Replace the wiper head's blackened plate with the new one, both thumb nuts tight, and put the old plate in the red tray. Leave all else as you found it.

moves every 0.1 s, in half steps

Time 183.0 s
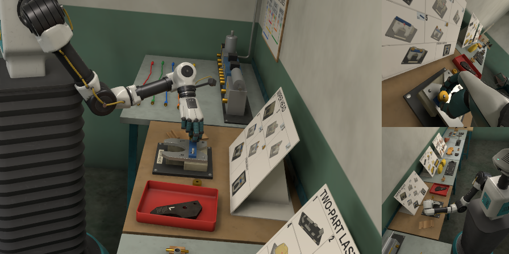C525 R520669598500600500532500405019t512530624i525564625m507565625r490543556l478542551e437640599

R500492500500500500500t509521493i497488496m499490496
R500494500500498500500t503507498i499496499m500497499
R500494500500496500500t500499500i500501500m500501500
R499494501500490500500t500497500i500503500m500503500
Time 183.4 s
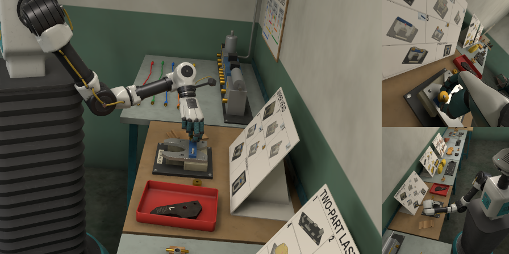C525 R520669598500600500533500406022t511528624i525565625m507565625r490543556l478542551e437640599

R499494501500460500500t501496500i500505500m500505500
R497496500500426500500t503492500i499509500m500509500r500498503l500499501
R496498498500408500500t503493500i499506500m500509500r500497504l501498505
R496496498500402500500t503496500m500503500r500498507l500499504
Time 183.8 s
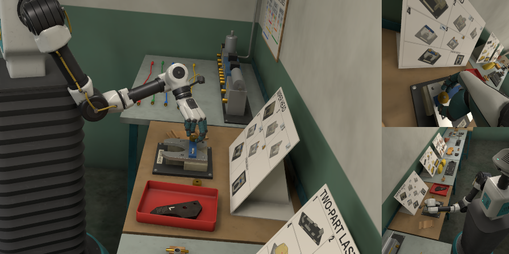C525 R520669598500600500570500428037t513521624i524573626m507574625r490541559l478540553e429645594

R497496500500402500500l500499503
R496498501501402499500t501507500i500494500m500494500r500500506l500499505
R496498501501404499500t500512500i500488500m500488500
R497498500500410500500m500488500r500500502
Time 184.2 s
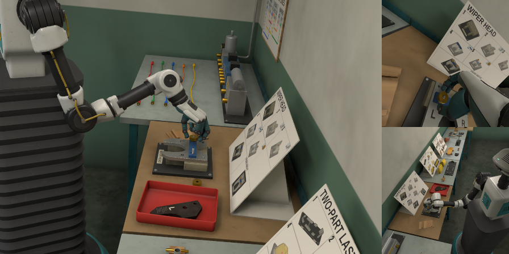C525 R520668598500600500599500489028t515525624i524568626m507569625r490540566l478539559e424649578

R499496501500440500500t500503499i499498499m499497499l501500500
R499498501500472500500t501515495i498494497m499495497r500500498l501501498
R499498501501496499500t501528489i498488495m499490494r500500497
R499498501500510500500t501533487i498485495m499487494r500500497l501500497
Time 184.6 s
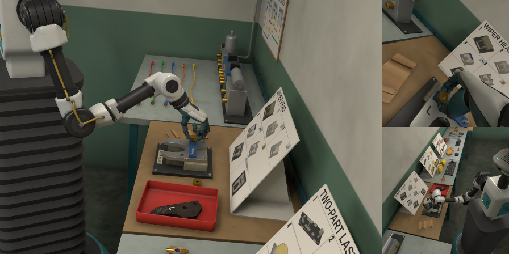C525 R520669598500600500599500517021t517529624i523564625m506565624r490540565l479540558e425648570

R500498500501546501500t501532487i498484495m500486494r500500497l500500498
R500496500501576501500r500500497l500500498
R500496500500562500500m500485494r500500497l500500498
R499496499497528500500t506532486i498487495r500500497l501501498
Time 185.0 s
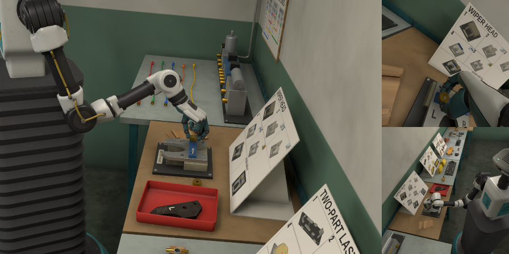C525 R520668598500600501599500483019t511530623i524562625m507566625r490540562l479540556e424649581

hold
Rt510532487m498483493r500501497l500501498
hold
R499496496500526500500t511532486l500500498
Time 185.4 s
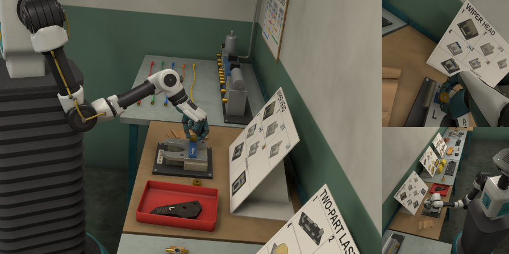C525 R520668598500600500598500478019t510530623i525561624m507566625r490541558l479541553e424649582

R499498496500570500500
R497496497500578500500r499501499l500501499
R499496499497548500500
Rt513532487l500501499
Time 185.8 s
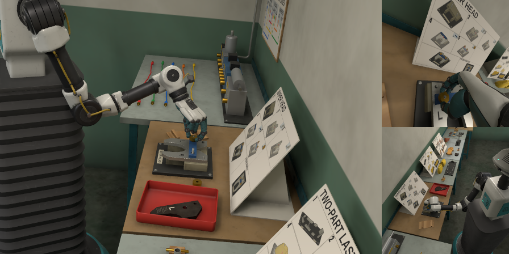C525 R520669598500600501582500443018t508530623i525561624m506566625r490542557l478541551e427647591

Rt515532487i496488496r500501499
hold
Rt512525491i497491497m499487495
R496496496500500500500t504509498i499497499m500495499
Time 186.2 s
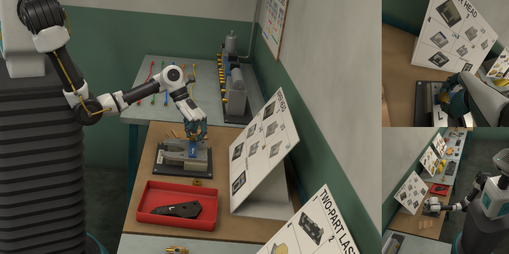C525 R520669598500600500581500442018t509530623i525561624m506566625r490542556l478542551e427646591

R496496496500498500500t499499500i500501500m500501500r500499501
Rt500497500i500503500m501503500
R497492497499496501500t500496500i500505500m500505500
R496474498499486501500t504489500i500512500m500511500r500500503l501498502
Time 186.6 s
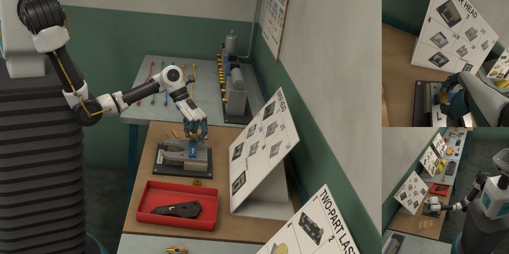C525 R520668598500600500583500444025t508526623i526565625m506569625r490541557l478542551e427647590

R497458497500472500500t506488500i500513500m500506500r500499503l501498505
R498458477500452500500t506493501i498508501r500499507l500499504
R502472455500434500500t503499501l500499503
R504484439500426500500r500500504
